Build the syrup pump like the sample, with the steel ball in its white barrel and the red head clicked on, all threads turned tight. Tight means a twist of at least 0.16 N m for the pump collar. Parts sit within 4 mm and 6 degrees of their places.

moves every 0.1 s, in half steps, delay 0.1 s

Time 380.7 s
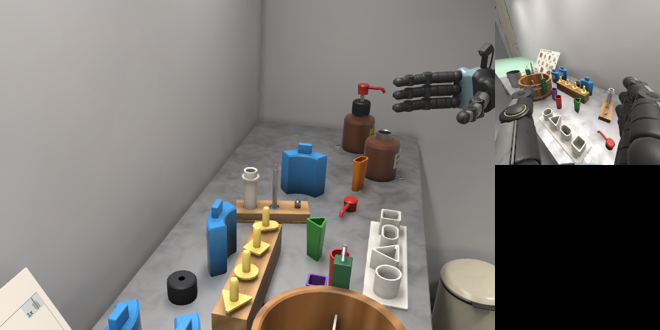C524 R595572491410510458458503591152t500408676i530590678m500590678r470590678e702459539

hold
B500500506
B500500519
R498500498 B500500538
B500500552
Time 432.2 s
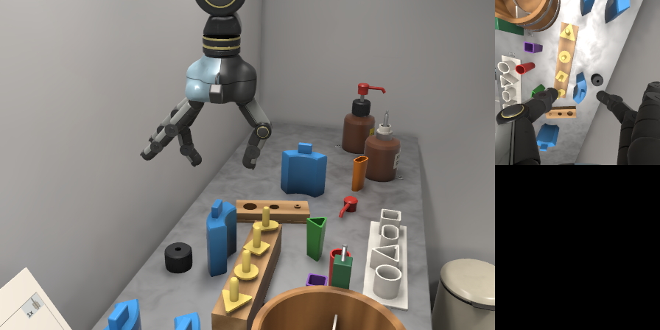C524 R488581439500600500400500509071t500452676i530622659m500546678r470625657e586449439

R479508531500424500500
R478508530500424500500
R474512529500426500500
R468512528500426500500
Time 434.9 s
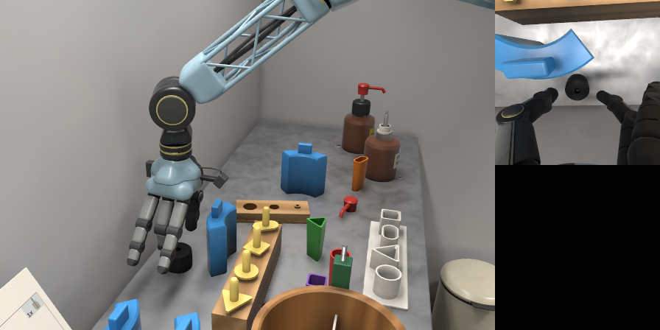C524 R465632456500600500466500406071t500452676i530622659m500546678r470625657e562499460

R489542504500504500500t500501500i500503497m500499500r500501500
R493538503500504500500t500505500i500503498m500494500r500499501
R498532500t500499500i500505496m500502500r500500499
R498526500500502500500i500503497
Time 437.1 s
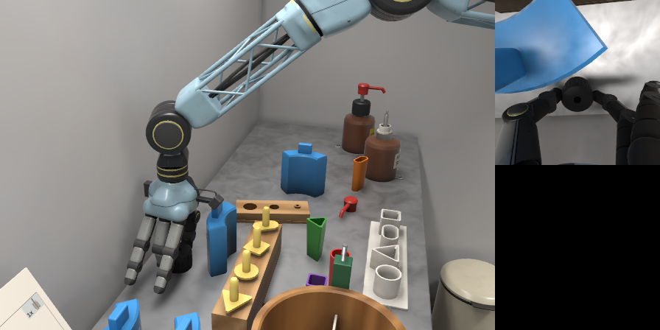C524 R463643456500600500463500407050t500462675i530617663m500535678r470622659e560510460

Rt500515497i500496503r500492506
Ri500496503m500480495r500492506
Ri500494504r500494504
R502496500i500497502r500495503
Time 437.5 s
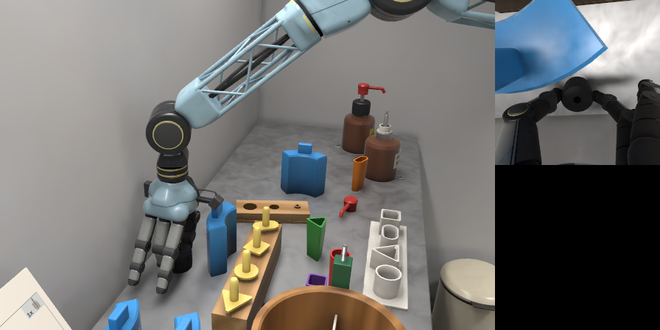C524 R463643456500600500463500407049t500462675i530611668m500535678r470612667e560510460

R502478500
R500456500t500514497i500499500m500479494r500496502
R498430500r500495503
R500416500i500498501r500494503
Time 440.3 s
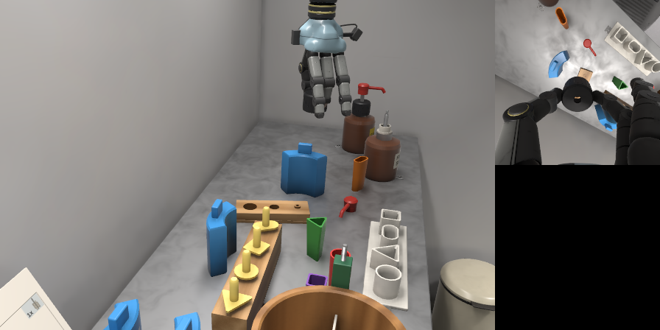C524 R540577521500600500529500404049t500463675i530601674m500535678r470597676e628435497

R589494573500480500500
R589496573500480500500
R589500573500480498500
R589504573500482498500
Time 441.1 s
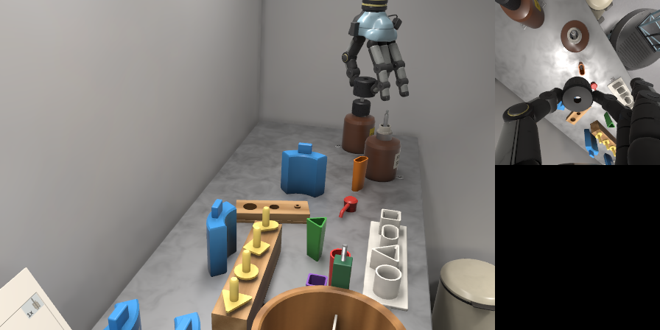C524 R576577551500600500555500416049t500463675i530601674m500535678r470597676e653432508

R559534549500488500500
R547538538500488498500
R532542523500492498500
R518540514502494500500
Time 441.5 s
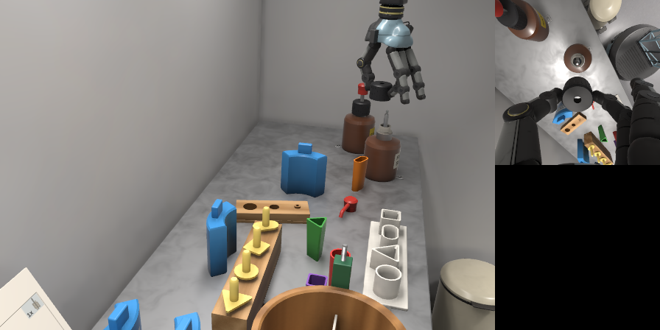C524 R589583561500600499563500422049t500463675i530601674m500535678r470597676e660435515

R505532505502496500500
R502522500
R498512500
hold
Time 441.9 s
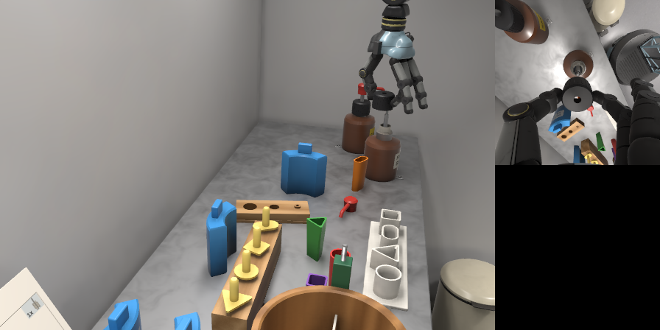C524 R591590563500600500565500424049t500463675i530601674m500535678r470597676e659438519

hold
hold
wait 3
R509502508
R517506516
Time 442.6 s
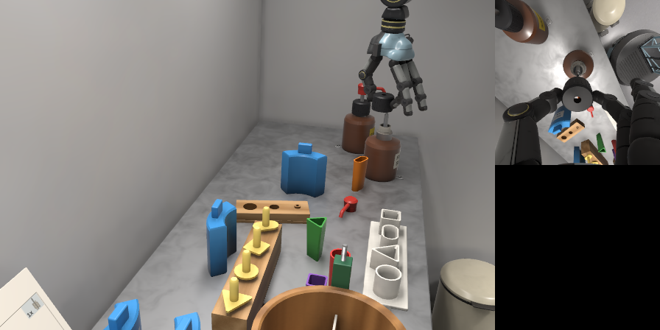C524 R591591563500600500565500424049t500463675i530601674m500535678r470597676e659439519

R525516519
R523524519
R516534513
R507538507
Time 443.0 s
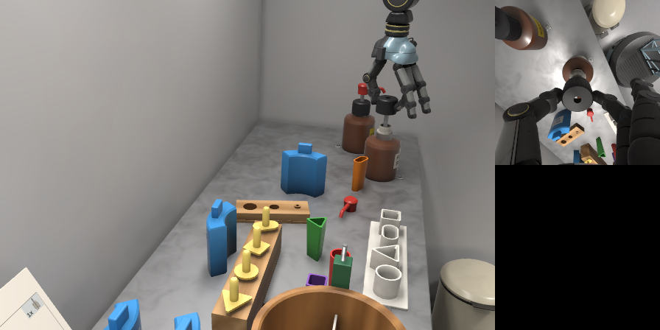C524 R595595567500600500565500424049t500463675i530601674m500535678r470597676e661441521

R502540502
R500538500
R500530500
R500524500
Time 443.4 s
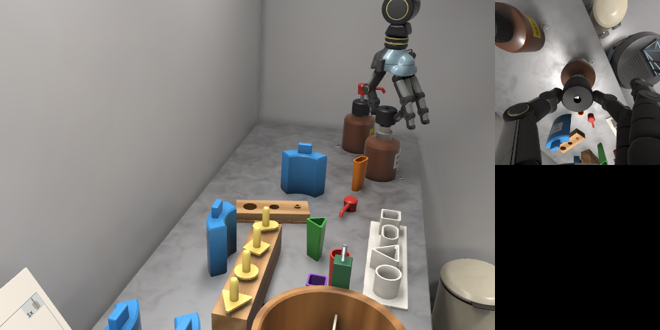C524 R595603568500600500565500424049t500463675i530601674m500535678r470597676e659445525

R500518500
R500518498
R502516498
R505514497
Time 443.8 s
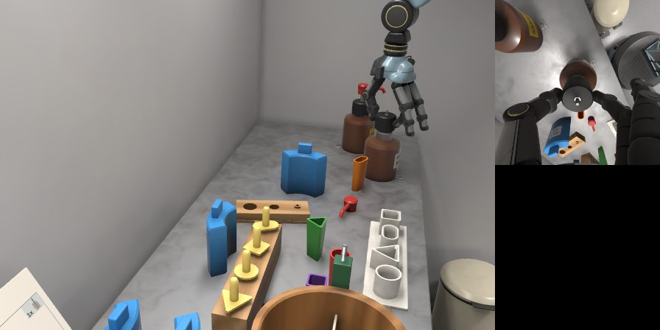C524 R596606568500600500565500424049t500463675i530601674m500535678r470597676e657447527

R504508499
hold
R500500500
hold
hold
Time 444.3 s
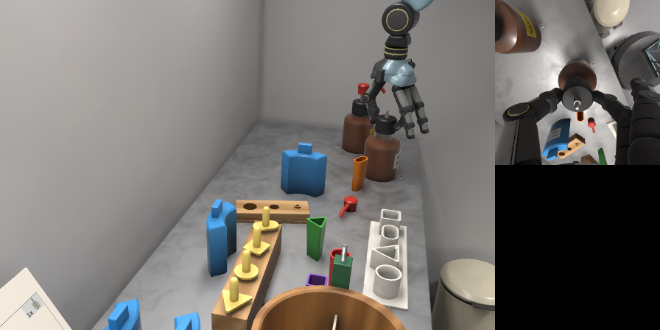C524 R596609567500600500565500424049t500463675i530601674m500535678r470597676e657448528

R500504500
R500510500
R500512500
R500512500
R500498500
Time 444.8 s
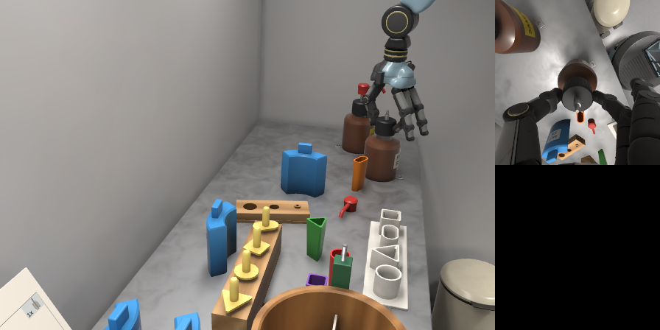C524 R596610567500600500565500424049t500462676i530601674m500535678r470597676e656449529

R500498500
hold
hold
hold
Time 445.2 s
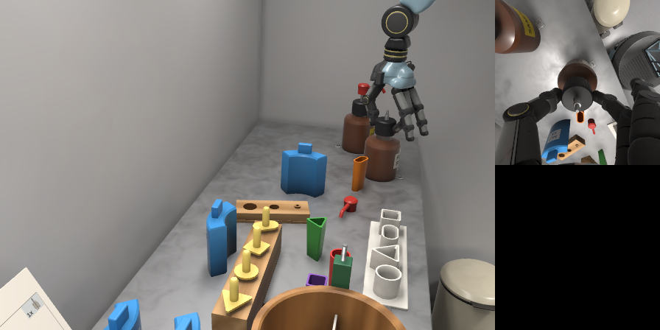C524 R596610567500600500565500424049t500462676i530601674m500535677r470597676e656449528

hold
R500500500500512500500
R500500500500528500500t500513497m500480495r500498500
R500500500500560500500t500512497m500481495
R500500500500592500500m500482495r500498500
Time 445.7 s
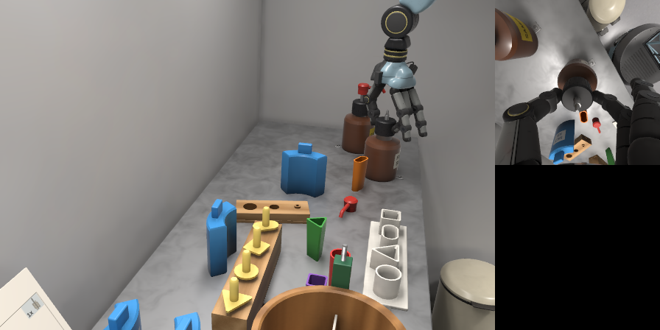C524 R596610567500600500554500416049t500462676i530601674m500535678r470596676e655449528

R500500498500610500500t500512498
R500500498500612500500m500483496
R502500498500612500500
R502500498500612500500t500512498
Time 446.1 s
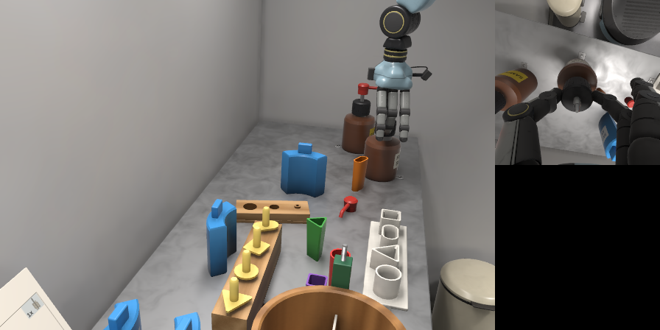C524 R596610567500600500491500400049t500462676i530601674m500535677r470594676e646446523

R502500498500614500500
R500500498500612500500
R500500498500612500500
R501500496500612500500
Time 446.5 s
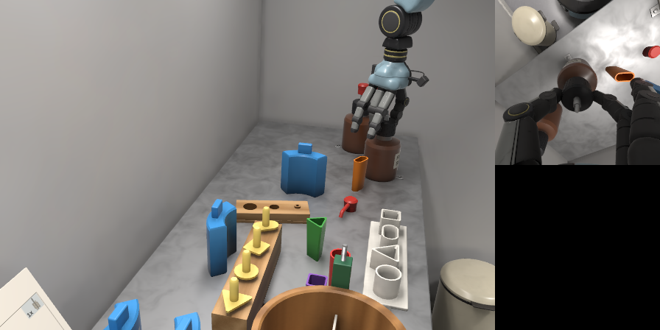C524 R596610568500600500417500445050t500462676i530601674m500535678r470594676e637445516

R501500496500612500500e446500464
R501500496500612500500
R499500496500612502500
R499500496500612502500
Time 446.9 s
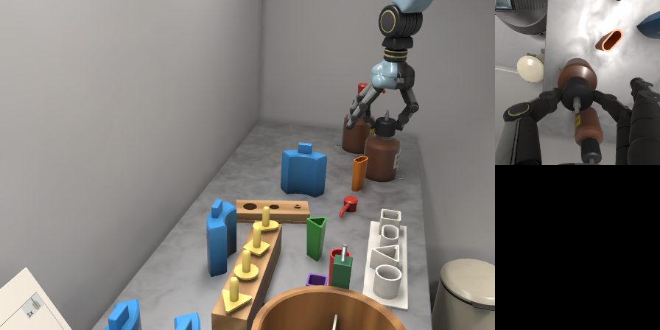C524 R596611568500600500402500522049t500462676i530601674m500535678r470594676e626445510

R499500496500612502500
R498500498500612500500
R496498497500612500500
R496498497500612502500
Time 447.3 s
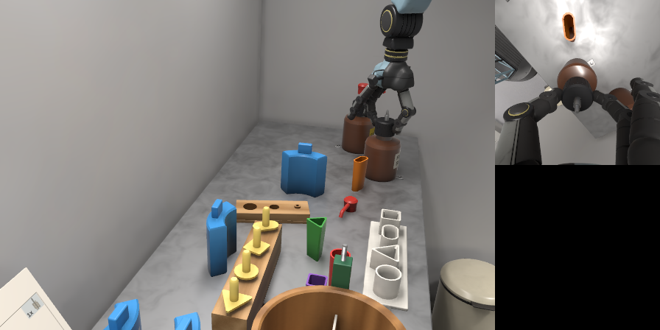C524 R596611568500600500448500585050t500462676i530601674m500535678r470594676e617447504

R496500497500610502500
R496500497500608502500e446520464
R496498497500606500500
R496498499500606500500
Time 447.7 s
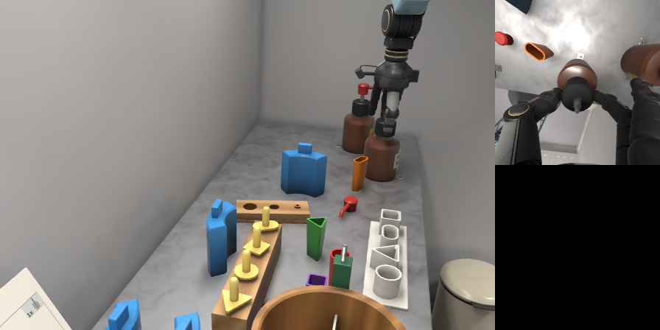C524 R597611568500600500523500597050t500462676i530601674m500535678r470594676e607450497

R496498499500606500500
R496498499500604500500
R496498499500600500500
R496498499500598502500
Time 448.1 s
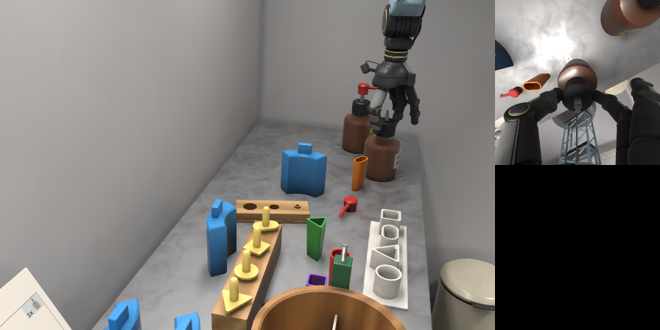C524 R596611567500600500583500556050t500463676i530601674m500536678r470594676e597455490

R498500500500598502500
R498498500500598500500
R498498500500598500500
R498498500500596500500e461536472
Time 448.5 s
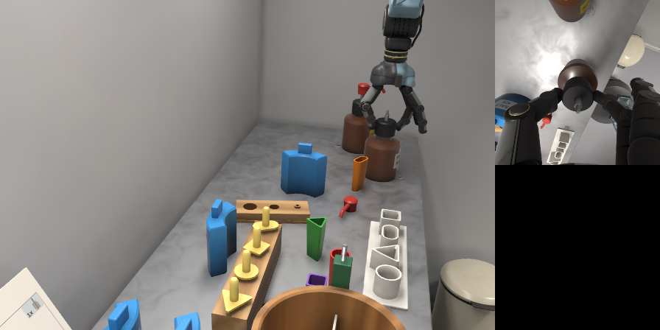C524 R596611567500600500599500490050t500463676i530601674m500536678r470594676e590460485

R498498500500594500500
R498498500500592500500
R498498500500592502500
R500500500500594502500
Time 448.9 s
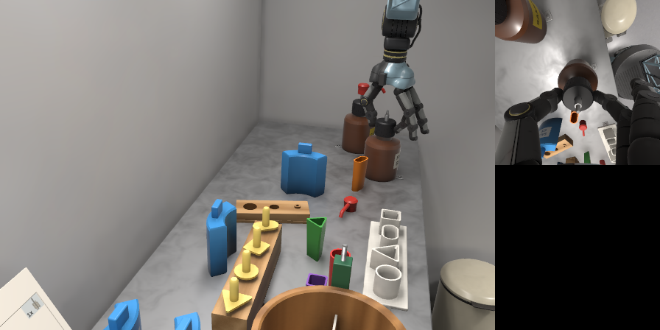C524 R596611567500600500577500436050t500463676i530601674m500536678r470594676e582467480

R500498500500592500500e472532478
R498498500500590500500
R498498498500564500500
R500498498500530502500
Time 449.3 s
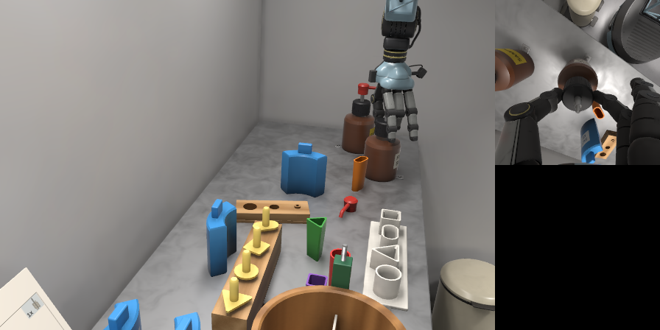C524 R596611568500600500515500401050t500463676i530601674m500536678r470594676e577474476

hold
hold
Rt500507498m500488497
R498498498500496498500t500502500m500497500
